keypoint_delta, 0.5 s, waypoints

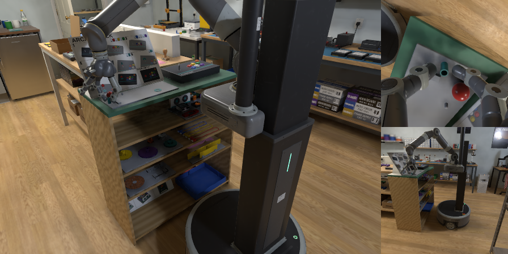R -374 418 1029, 0 100 1, -91 0 42, 25, tips 0 -25 176, 30 125 157, 0 23 178, -30 124 157. Base. Camera 1335, -1 49 87, 100 2 0

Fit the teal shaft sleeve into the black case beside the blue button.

R500500501485500505514501492t500507499i500499501m500491498r500500500 B500500500
